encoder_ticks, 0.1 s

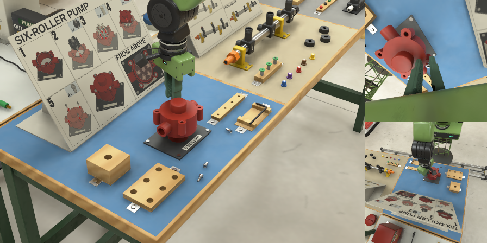R joints -3 34 108 0 38 112, 806 39 86, 0 0 -100, 95 -32 0, 16. Torso joints 586. Camera 179 902 795, 46 -66 -59, -82 -58 1
2013,2437,3274,2046,2481,3319,16,586

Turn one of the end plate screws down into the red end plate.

2027,2435,3280,2047,2478,3305,15,586
